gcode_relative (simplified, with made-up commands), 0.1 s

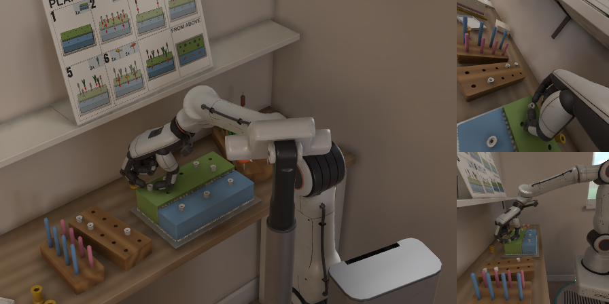R 556 189 77, 2 3 -100, 60 80 4, 9, tips 24 45 154, 25 87 156, 9 62 96, -14 58 86, -31 58 76. Base. Camera -924 670 1292, 74 -35 -58, -43 -90 0

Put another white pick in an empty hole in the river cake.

G91 G1 X-0.3 Y0.3 Z0.7 A0.0 B0.0 C0.0 S8.7
M100 (middle) -0.5 -0.5 2.6
M100 (little) 0.9 -1.7 1.4
